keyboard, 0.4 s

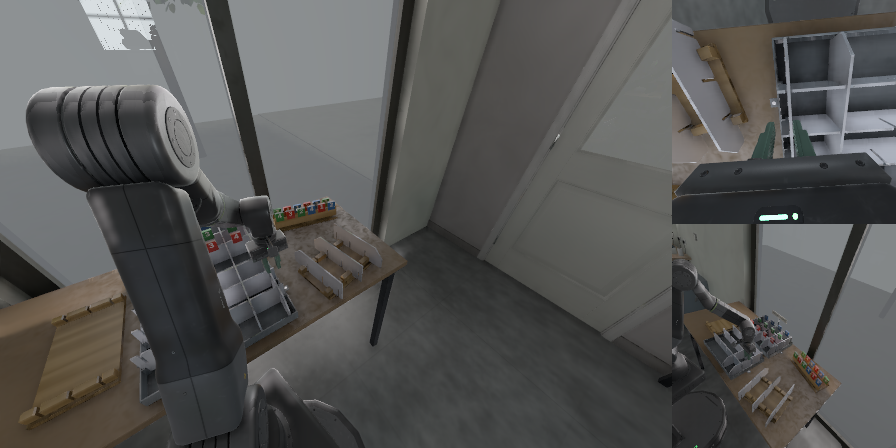R -208 570 492, 0 100 0, -82 0 -57, 25. Base. Head -49 38. Camera 702, 0 62 78, 100 0 0

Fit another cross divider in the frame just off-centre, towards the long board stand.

> d80 r6 w46 q6
